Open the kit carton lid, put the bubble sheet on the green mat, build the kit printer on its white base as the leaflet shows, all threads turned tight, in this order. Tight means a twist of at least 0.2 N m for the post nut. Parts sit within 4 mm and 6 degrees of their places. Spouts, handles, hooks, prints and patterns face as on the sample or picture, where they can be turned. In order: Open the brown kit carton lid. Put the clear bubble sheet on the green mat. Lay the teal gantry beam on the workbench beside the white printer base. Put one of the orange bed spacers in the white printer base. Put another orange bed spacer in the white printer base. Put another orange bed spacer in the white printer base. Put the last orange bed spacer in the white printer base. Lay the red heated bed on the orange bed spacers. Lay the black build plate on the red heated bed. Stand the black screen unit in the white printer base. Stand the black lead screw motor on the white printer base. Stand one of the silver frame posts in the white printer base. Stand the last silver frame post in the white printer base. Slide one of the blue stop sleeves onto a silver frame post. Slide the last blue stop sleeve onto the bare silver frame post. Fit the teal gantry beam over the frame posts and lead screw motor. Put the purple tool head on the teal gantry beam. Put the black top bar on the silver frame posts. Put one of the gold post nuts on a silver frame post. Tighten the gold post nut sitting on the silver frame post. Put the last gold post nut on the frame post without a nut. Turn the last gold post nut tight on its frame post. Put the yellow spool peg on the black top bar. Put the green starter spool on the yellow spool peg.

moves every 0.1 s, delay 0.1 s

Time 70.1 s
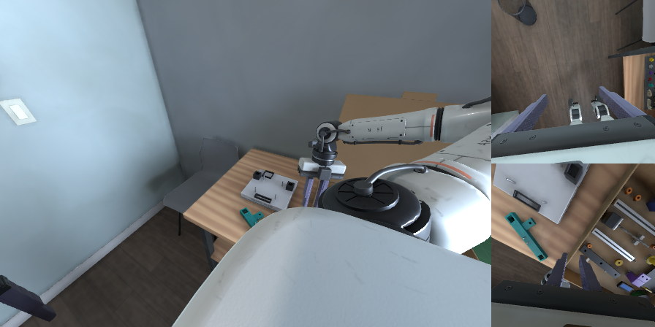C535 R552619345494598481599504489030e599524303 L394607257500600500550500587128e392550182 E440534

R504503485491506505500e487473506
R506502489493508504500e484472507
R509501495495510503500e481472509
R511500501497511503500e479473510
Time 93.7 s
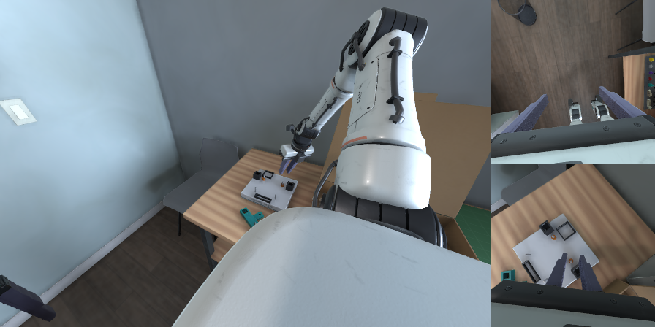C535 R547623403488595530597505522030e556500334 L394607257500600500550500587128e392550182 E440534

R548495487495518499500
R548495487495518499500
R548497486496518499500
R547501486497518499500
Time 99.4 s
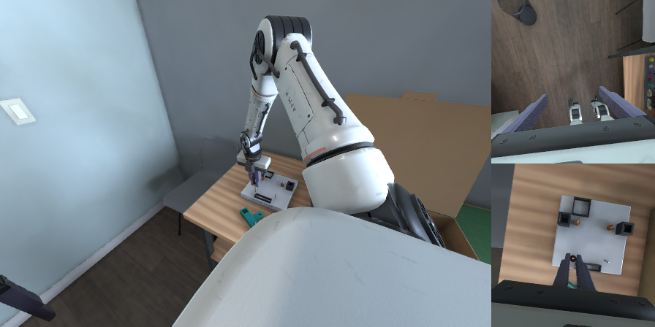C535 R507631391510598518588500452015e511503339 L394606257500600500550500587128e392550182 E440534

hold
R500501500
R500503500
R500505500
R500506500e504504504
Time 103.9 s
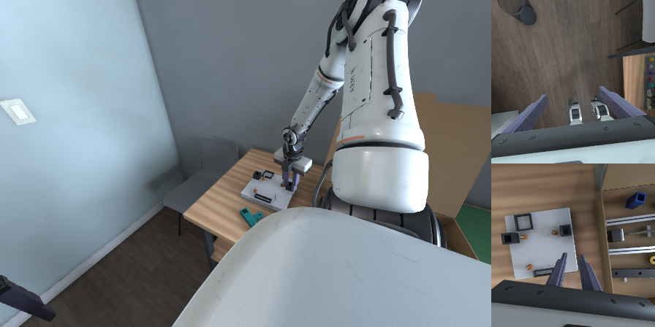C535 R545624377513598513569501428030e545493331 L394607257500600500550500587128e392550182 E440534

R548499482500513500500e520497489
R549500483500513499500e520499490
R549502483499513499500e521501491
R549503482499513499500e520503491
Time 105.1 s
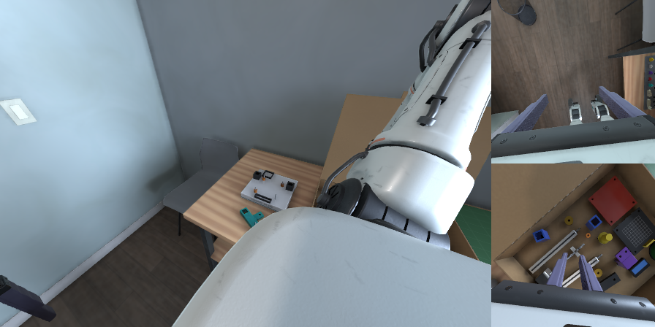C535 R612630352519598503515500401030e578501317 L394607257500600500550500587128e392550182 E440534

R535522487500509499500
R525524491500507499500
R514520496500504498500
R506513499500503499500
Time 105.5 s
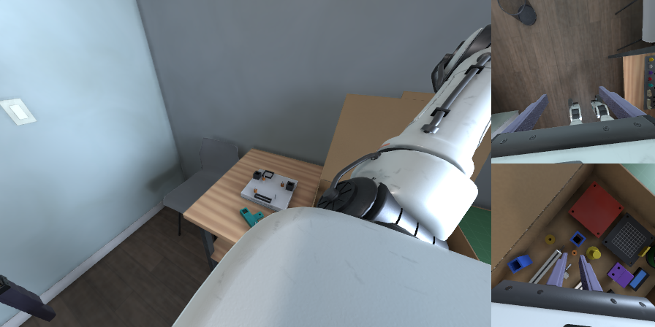C535 R625639347520598501504500400030e584509317 L394606257500600500550500587128e392550182 E440534

R501506499
hold
hold
hold
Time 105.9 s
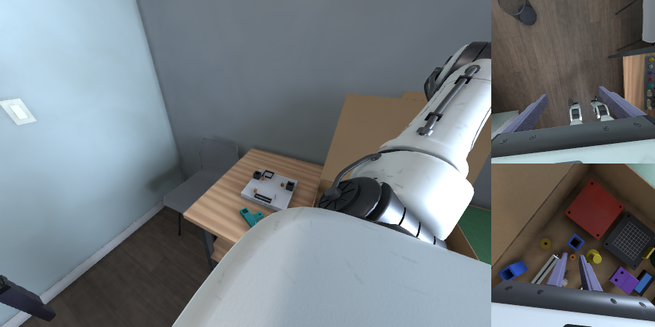C535 R626642346520598500501500400030e584512319 L394606257500600500550500587128e392550182 E440534

R500503501
R500507501501500500500
R500510500
R500512500
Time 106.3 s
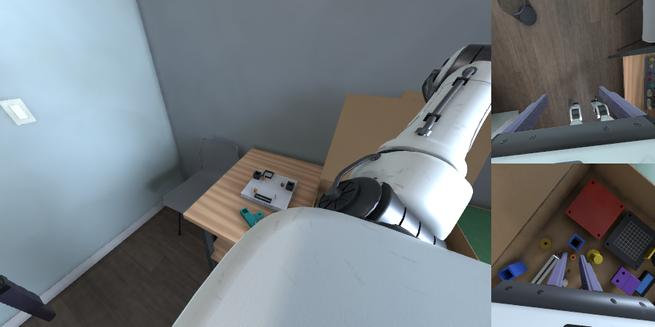C535 R626644347520598501501501400030e585514320 L394606257500600500550500587128e392550182 E440534

R500511500
R500508500
R500504500
R500501500
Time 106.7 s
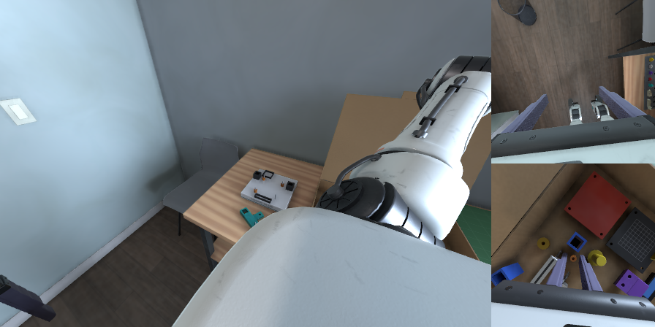C535 R626648347520598501501501400030e585517321 L394606257500600500550500587128e392550182 E440534

hold
R500500500500500500477
R500500500
hold
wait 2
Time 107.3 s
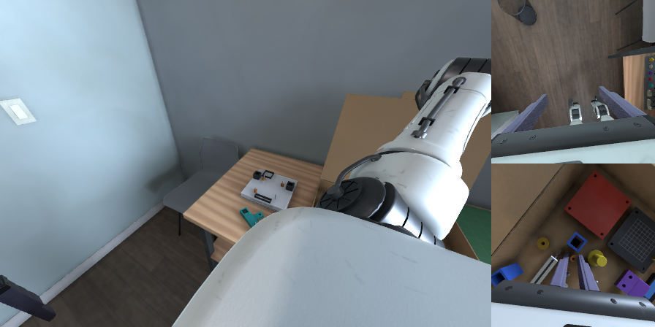C535 R626649347520598501501501400015e585517321 L394606257500600500550500587128e392550182 E440534

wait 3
R500497500
R500492500500499500500
R497480501500497500500
R492469502500495500500
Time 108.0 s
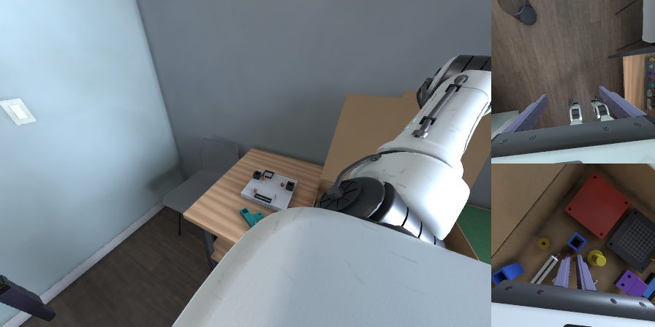C535 R626647347521598501502501400015e585515321 L394606257500600500550500587128e392550182 E440534

R480465506499492501500e490469488
R468467510499488501500e485469490
R459474514499487501500
R453480516500486502500
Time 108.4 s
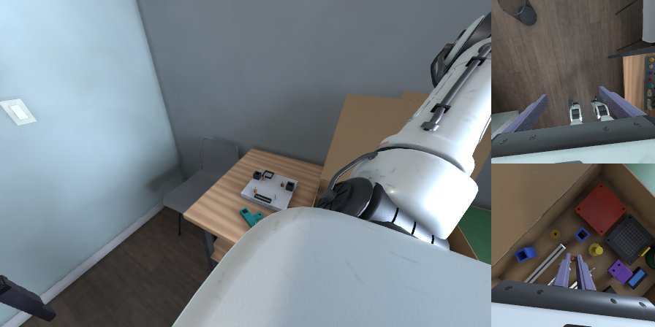C535 R618633349520598503515500401015e580503317 L394607257500600500550500587128e392550183 E440534

R451486516500485502500
R450490516500485501500
R449493517500485501500
R449494517500484501500
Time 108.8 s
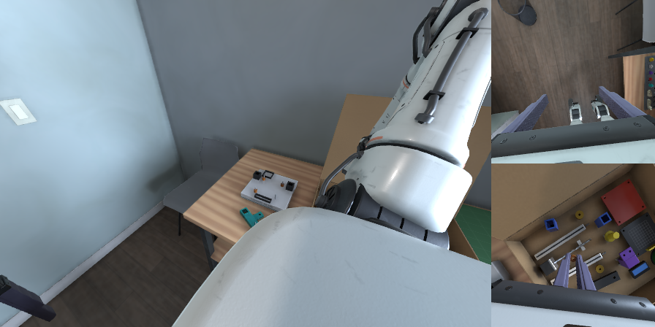C535 R596626357518598507536500407015e568494319 L394606257500600500550500587128e392550183 E440534

R449496517500484501500e481494507
R449498517500484501500e481496508
R449499517500484501500
R449500517500484501500
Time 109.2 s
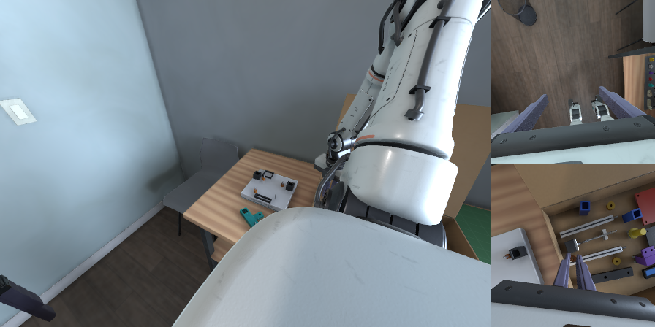C535 R573624364516598511558500419015e557490323 L394606257500600500550500587128e392550183 E440534

R449502517501485501500
R449503517501485500500
R449505516501486500500
R450507516501487500500
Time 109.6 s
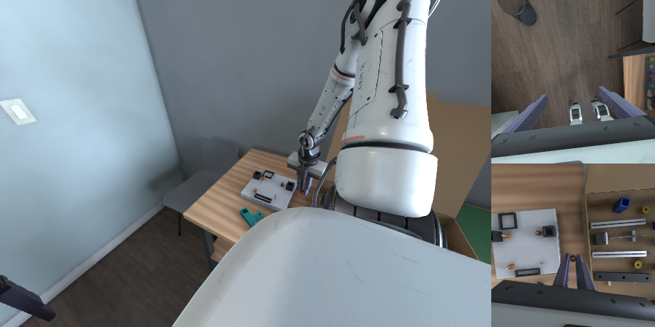C535 R551624372513598514576500435015e545490329 L394606257500600500550500587128e392550183 E440534

R455511515501488500500
R463513513501490500500
R477513508501494501500
R490510503500497501500
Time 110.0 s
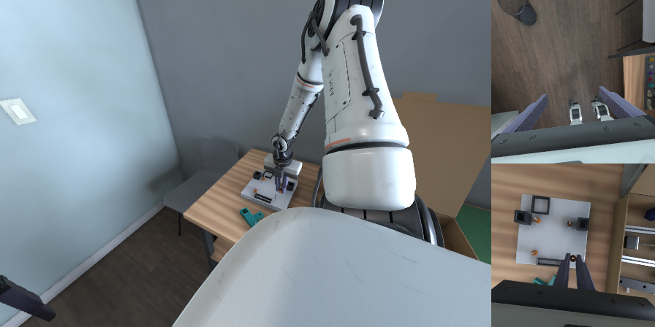C535 R530629379511598518587499451015e530496336 L394606257500600500550500587128e392550182 E440534

R498505501
R500502500
hold
hold
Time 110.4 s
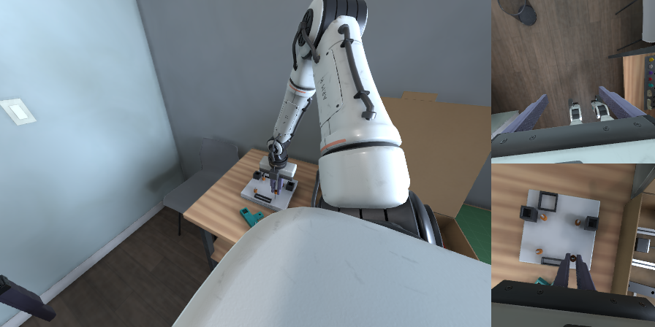C535 R528632379510598518588500452015e530497337 L394606257500600500550500587128e392550182 E440534

hold
R500502500
R500504500
R500505500
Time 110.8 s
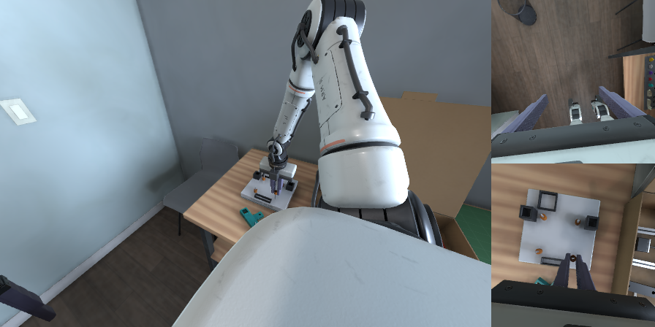C535 R528632379510598518588500452015e530497337 L394606257500600500550500587128e392550183 E440534

R500505500
R500505500
R500506500
R500506500
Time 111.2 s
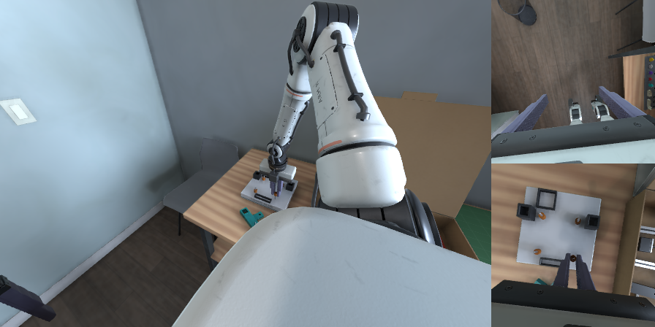C535 R529635379510598518588500452015e528499339 L394606257500600500550500587128e392550182 E440534

R500505500
R500505500
R500505500
R500506500
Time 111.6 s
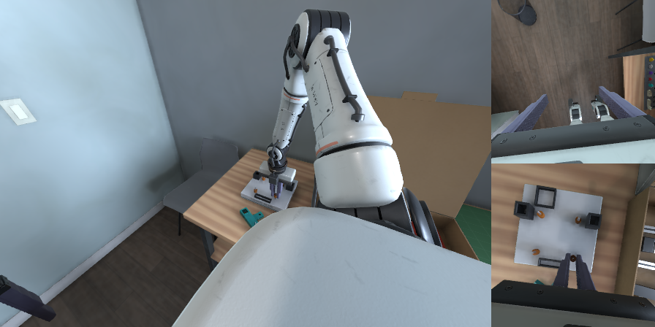C535 R529637379510598518588500452015e527501340 L394606257500600500550500587128e392550182 E440534

R500506500
R500505500
R500505500
R500506500
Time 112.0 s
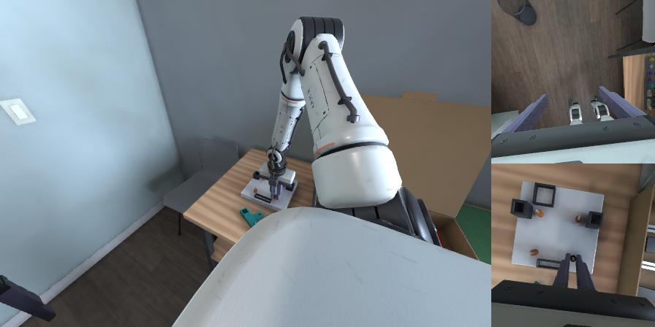C535 R529640379510598518588500452015e525503341 L394606257500600500550500587128e392550182 E440534

R500506500
R500504500
hold
hold
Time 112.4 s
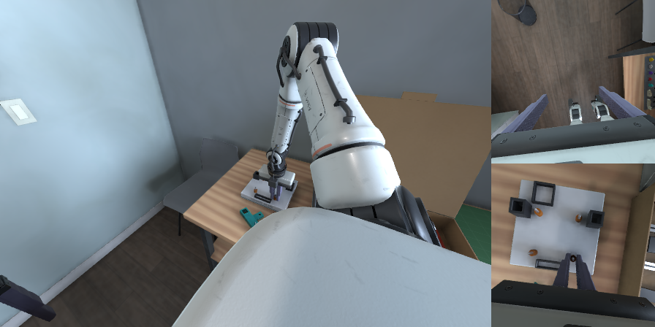C535 R529641379510598518588500452015e524504342 L394607257500600500550500587128e392550183 E440534

R500502500
R500500500500500500510
hold
hold
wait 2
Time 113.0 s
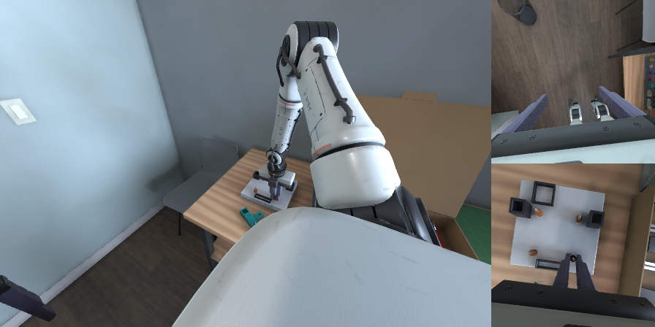C535 R529641379510598518588500452015e524504342 L394606257500600500550500587128e392550182 E440534

hold
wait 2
R500497500
R500492500
R500480500
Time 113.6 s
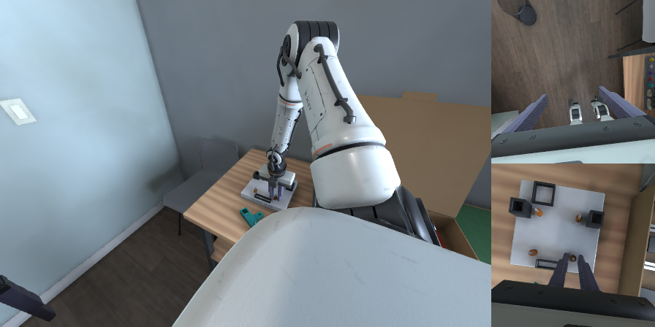C535 R529640379510598518588500452025e524504342 L394606257500600500550500587128e392550182 E440534

R502470499500500500540e522477484
R513468496500500500540e528476481
R525473493500500500540e531479480
R537480489500500500540e533483480
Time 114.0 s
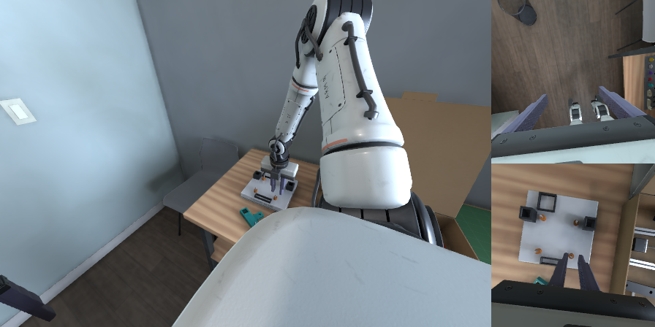C535 R533627378510598518588500452025e536493333 L394606257500600500550500587128e392550183 E440534

R545485486500500499540e535487480
R548489485500500499540e536491480
R549492485500500500540e535494479
R550494485500500500540e535497478
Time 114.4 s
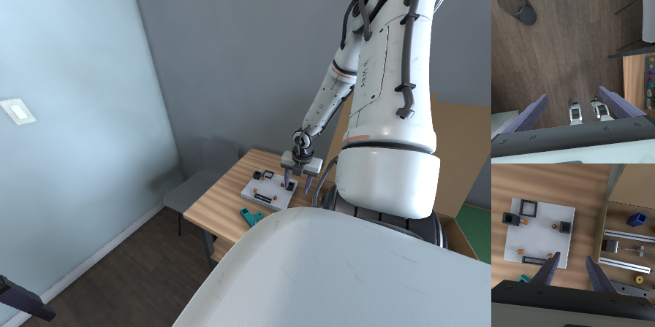C535 R552621371510598519588500452075e553488323 L394606257500600500550500587128e392550182 E440534

R550495485500501499540e536499477
R551497484499501499523e535502476
R551498485e534505474
R551498485500500499500e534507472
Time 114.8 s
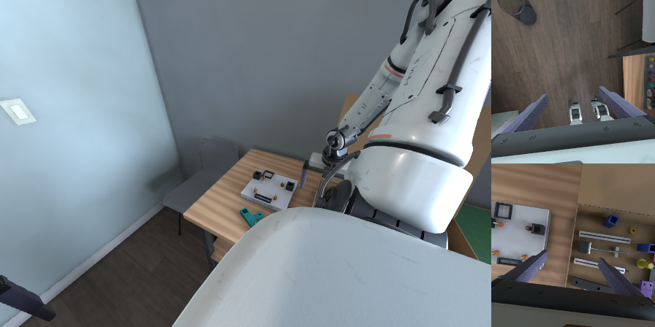C535 R572620365509598518588501452128e566489315 L394607257500600500550500587128e392550182 E440534

R550499484
R550500484
R550501484
R550502485e515509484
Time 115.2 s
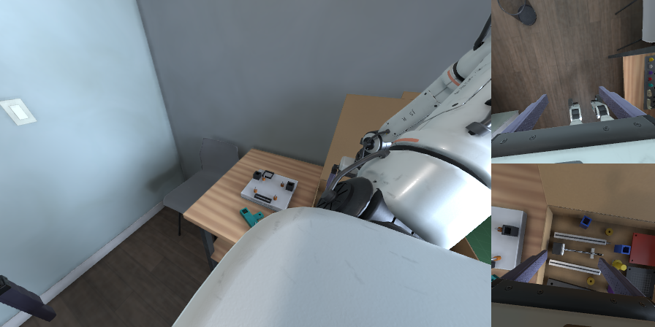C535 R594620358510598519588501452128e581493302 L394607257500600500550500587128e392550182 E440534

R550503485e507506494
R550504485e509509495
R550505485e513513493
R550506485e515517492
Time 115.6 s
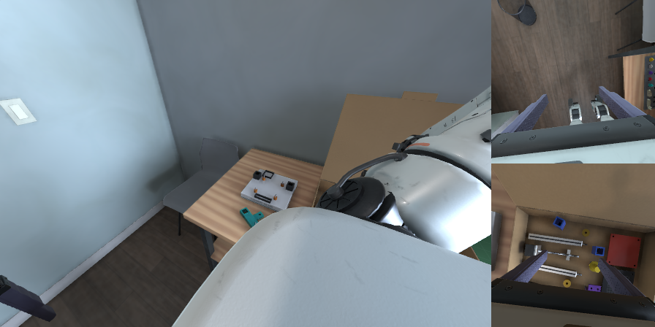C535 R616621351510598519587501451128e588498295 L394607257500600500550500587128e392550182 E440534

R550508485e517521491
R549511485e518526490
R548514485
R547518485
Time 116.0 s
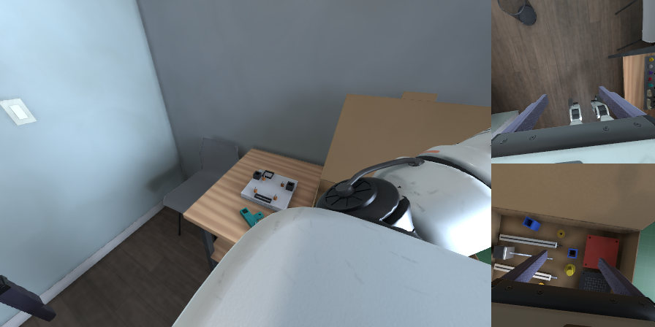C535 R641625343509598519588501452128e598511289 L394606257500600500550500587128e392550182 E440534

R544522486
R535527489
R526530493
R515525497
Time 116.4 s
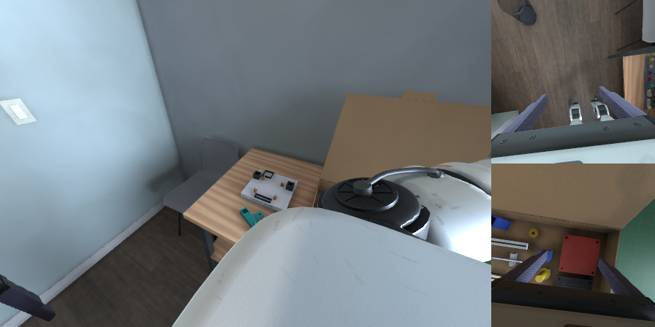C535 R657634338509598519588501452128e603525287 L394606257500600500550500587128e392550182 E440534

R506516499
R502507500
hold
hold
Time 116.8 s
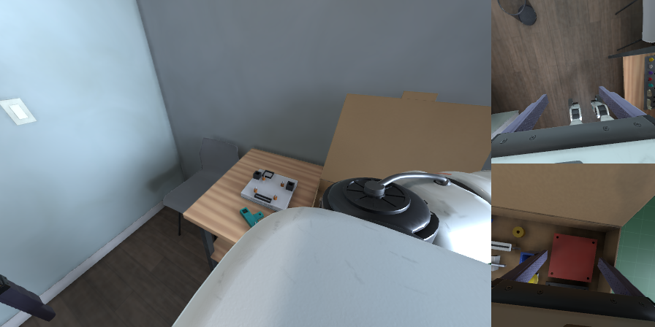C535 R661642337510598519588500452128e605533288 L394606257500600500550500587128e392550182 E440534

R499503499
R499506499
R500510500
R501513500
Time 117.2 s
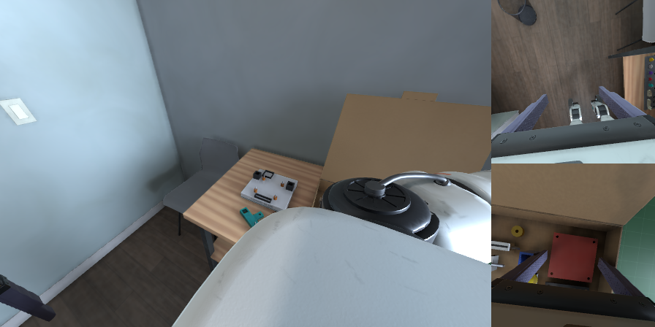C535 R661644337510598518588500452128e605534288 L394606257500600500550500587128e392550182 E440534

R500512500
R500508500
hold
R500501500
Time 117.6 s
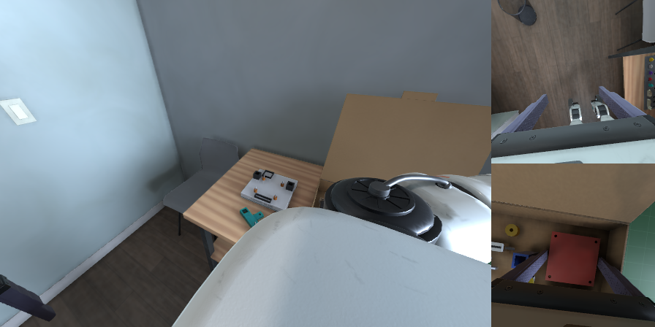C535 R661648337510598518588500452128e605538288 L394606257500600500550500587128e392550182 E440534

R500500500500500500480
hold
hold
hold
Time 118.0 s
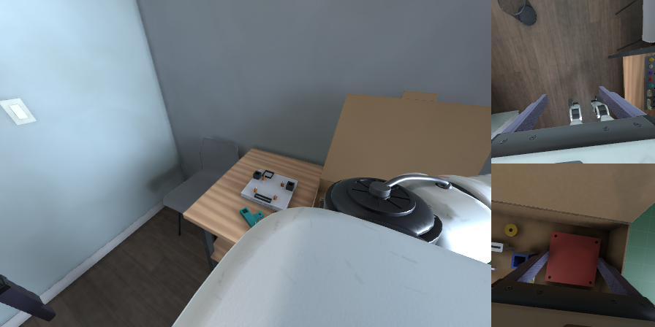C535 R661649337510598518588500452120e605538288 L394606257500600500550500587128e392550182 E440534

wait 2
R500497500
R500492500
R498478500
R494466502
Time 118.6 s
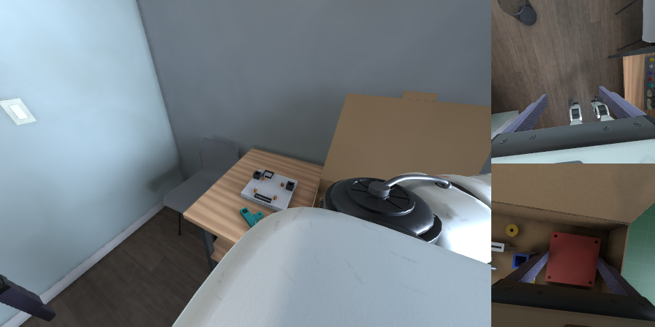C535 R660646337510598518588500452120e605534287 L394606257500600500550500587128e392550182 E440534

R484459506
R474460511
R465466515
R460473518
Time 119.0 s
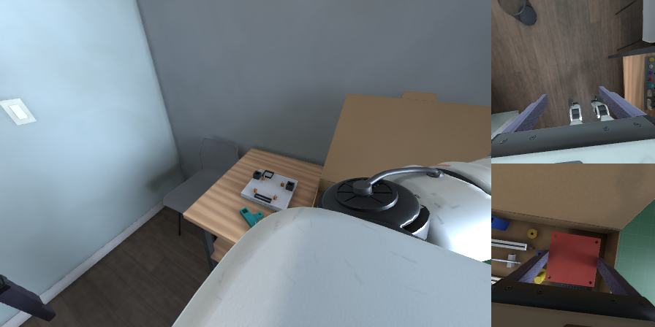C535 R654631340511598518587499452120e601520288 L394606257500600500550500587128e392550182 E440534

R457479519
R455483519
R453486519
R453488520
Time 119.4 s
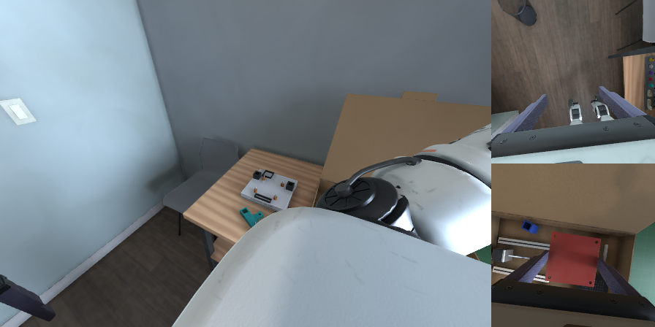C535 R635621348511598518587499452120e592504293 L394606257500600500550500587128e392550182 E440534

R453491520
R453493520
R453494521
R453494521
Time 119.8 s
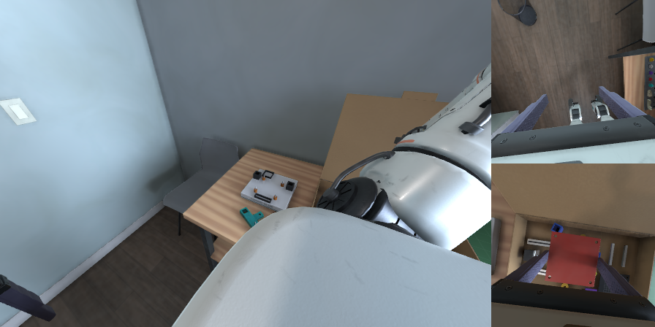C535 R614617357511598518587499451120e581494303 L394606257500600500550500587128e392550182 E440534

R452495520
R452497520
R453498520
R453499520
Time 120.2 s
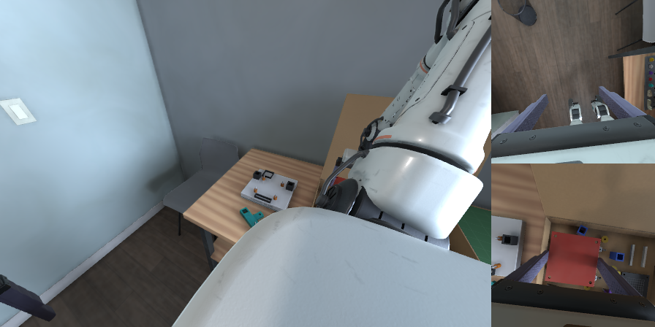C535 R593615366511598518587499451120e568489313 L394606257500600500550500587128e392550182 E440534

R452500521
R452501521
R453502520
R453502520
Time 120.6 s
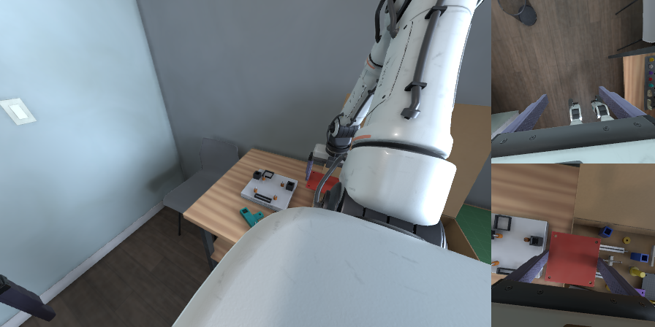C535 R569616376511598518587499451120e549488325 L394606257500600500550500587128e392550182 E440534

R453503521
R453505521
R453508520
R454511520
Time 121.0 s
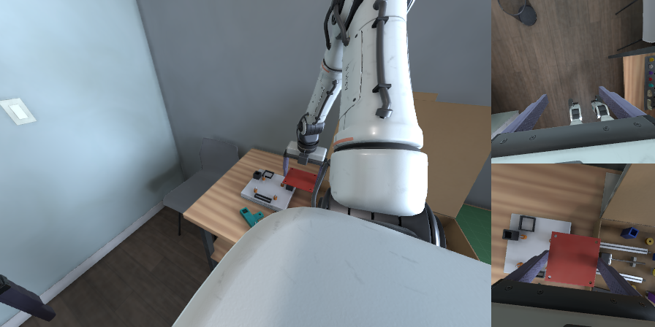C535 R551618385511598518587499451120e538490330 L394606257500600500550500587128e392550182 E440534

R455514519
R457518518
R465523515
R476525511
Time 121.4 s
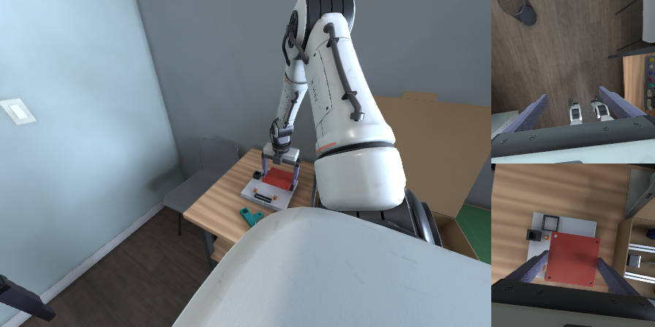C535 R531625393511598518587499452120e523497337 L394606257500600500550500587128e392550182 E440534

R487520506
R495512502
R499505500
hold
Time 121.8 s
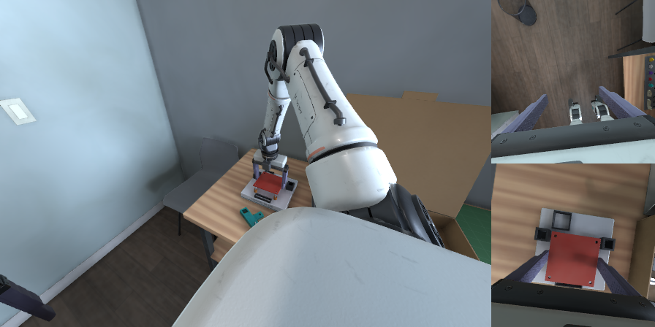C535 R524634396510598518588500452120e518505342 L394606257500600500550500587128e392550182 E440534

hold
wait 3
R500500500
R500502500500499500500
R500504500
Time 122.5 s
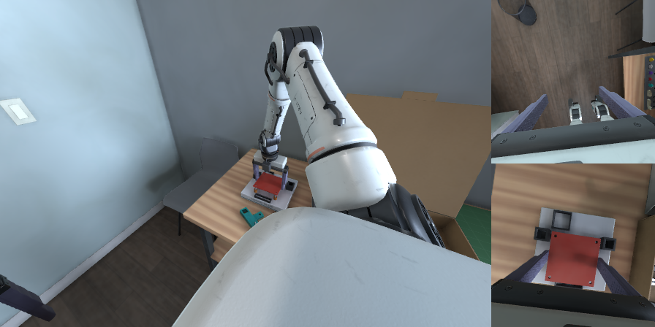C535 R524635396510598518588500452120e518506342 L394606257500600500550500587128e392550182 E440534

R500505500
R500505500
R500504500
R500504500
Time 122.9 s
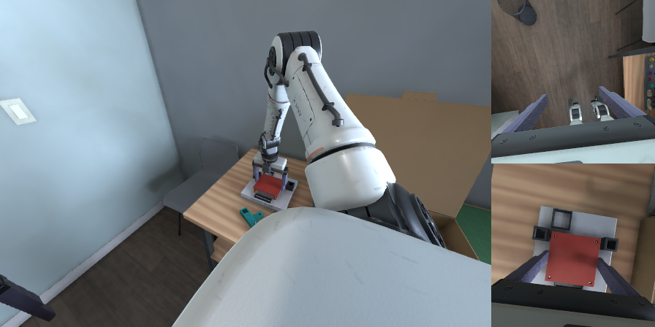C535 R524637396510598518588500452120e518508343 L394606257500600500550500587128e392550182 E440534

R500505500
R500505500
R500505500
R500503500
